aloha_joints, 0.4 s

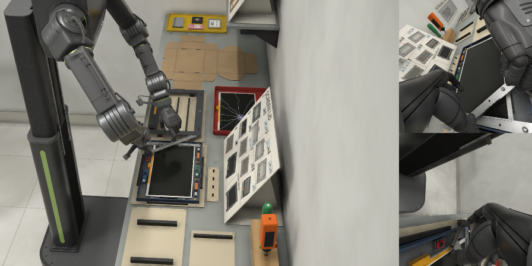R joints 51 44 -123 102 49 -4 -62, 271 -92 38, 43 26 -86, -61 79 -6, 32, tips 12 8 104, 12 70 105, 5 37 62, -8 33 55, -18 33 50. L joints 22 22 -74 96 14 -46 23, 352 -48 65, 0 -1 -100, -61 79 0, 29, tips 13 -11 92, 13 -70 94, 5 -37 62, -8 -34 55, -18 -33 50. Torso joints 925. Base. Camera 511 -1559 1340, -2 77 -64, 100 5 2
[0.380, 0.385, -1.290, 1.675, 0.237, -0.811, 0.399, 0.36, 0.013, -0.011, 0.092, 0.013, -0.070, 0.094, 0.005, -0.037, 0.062, -0.008, -0.034, 0.055, -0.018, -0.033, 0.050, 0.896, 0.767, -2.145, 1.781, 0.861, -0.071, -1.087, 0.40, 0.012, 0.008, 0.104, 0.012, 0.070, 0.105, 0.005, 0.037, 0.062, -0.008, 0.033, 0.055, -0.018, 0.033, 0.050, 0.925, 0.000, 0.000, 0.000]

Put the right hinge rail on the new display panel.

[0.379, 0.383, -1.290, 1.672, 0.235, -0.809, 0.400, 0.21, 0.014, -0.021, 0.089, 0.014, -0.061, 0.090, 0.005, -0.036, 0.062, -0.008, -0.034, 0.055, -0.019, -0.033, 0.049, 0.867, 0.743, -2.136, 1.736, 0.852, -0.061, -1.088, 0.30, 0.012, 0.014, 0.104, 0.012, 0.064, 0.105, 0.005, 0.036, 0.062, -0.008, 0.033, 0.055, -0.018, 0.033, 0.049, 0.925, 0.000, 0.000, 0.000]
